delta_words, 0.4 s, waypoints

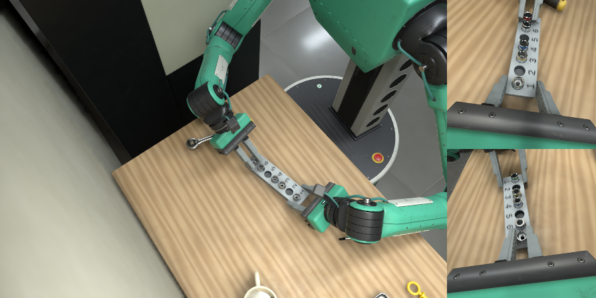R 21 927 393, 55 65 -52, -68 0 -73, 17. L 134 943 296, -52 70 49, 69 0 73, 49. Camera 1761, -6 91 42, 100 6 0

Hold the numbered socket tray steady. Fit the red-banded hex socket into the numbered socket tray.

R up 11 tipaway 0 close 17 L right 0 tipaway 0 close 15
